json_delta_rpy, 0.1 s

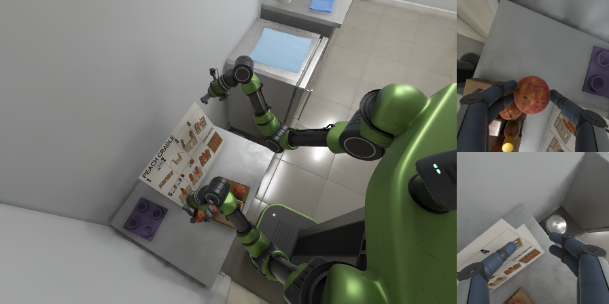R 648 -280 298, 41 -13 -90, -53 -84 -12, 51, tips 0 -35 145, 12 34 146, -12 33 146. L 488 171 130, -2 30 -96, 97 24 6, 49, tips 0 33 145, 12 -33 146, -12 -33 146. Base. Camera 275 226 1036, 23 -37 -90, -89 -46 -4

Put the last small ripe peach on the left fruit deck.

{"left": {"position": {"x": -19.1, "y": -11.6, "z": -0.9}, "rotation": {"roll": -0.1, "pitch": 0.6, "yaw": -1.5}, "grip": 0.27}}
